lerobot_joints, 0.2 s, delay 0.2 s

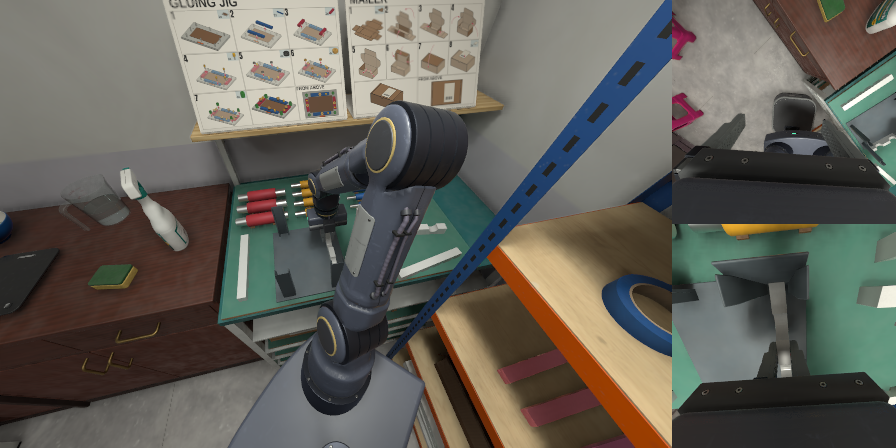R joints 29 1 -11 120 -20 48 17, 271 -428 64, 0 0 -100, -71 -70 0, 16. L joints -27 25 0 49 -19 114 20, 458 146 392, 0 0 -100, 0 -100 0, 110. Torso joints 478. Base. Head -58 49. Camera 13 -67 639, 35 -56 -75, -85 -53 0
{"right_j1.pos": 29.1, "right_j2.pos": 0.7, "right_j3.pos": -11.0, "right_j4.pos": 119.7, "right_j5.pos": -20.1, "right_j6.pos": 48.4, "right_j7.pos": 17.1, "right_grip.pos": 15, "left_j1.pos": -27.1, "left_j2.pos": 25.4, "left_j3.pos": -0.4, "left_j4.pos": 48.7, "left_j5.pos": -19.4, "left_j6.pos": 114.1, "left_j7.pos": 20.1, "left_grip.pos": 100, "t1.pos": 477.7, "forward.pos": 0.0, "left.pos": 0.0, "turn_left.pos": 0.0, "pan.pos": -57.9, "tilt.pos": 48.9}

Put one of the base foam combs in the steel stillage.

{"right_j1.pos": 29.9, "right_j2.pos": 4.1, "right_j3.pos": -11.9, "right_j4.pos": 121.7, "right_j5.pos": -20.9, "right_j6.pos": 42.3, "right_j7.pos": 17.5, "right_grip.pos": 32, "left_j1.pos": -27.2, "left_j2.pos": 25.3, "left_j3.pos": -0.4, "left_j4.pos": 48.7, "left_j5.pos": -19.4, "left_j6.pos": 114.1, "left_j7.pos": 20.1, "left_grip.pos": 100, "t1.pos": 477.7, "forward.pos": 0.0, "left.pos": 0.1, "turn_left.pos": 0.0, "pan.pos": -57.8, "tilt.pos": 48.8}
